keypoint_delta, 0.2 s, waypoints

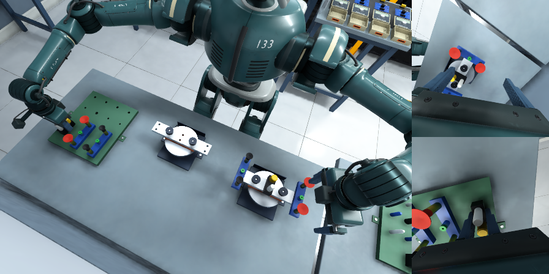R -482 725 404, 1 100 2, -90 0 43, 23. L 310 541 97, 1 100 1, -11 1 -99, 110. Base. Camera 757, 5 89 46, 100 -6 0

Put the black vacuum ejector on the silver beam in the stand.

R500495500490500505510500495 L500500500
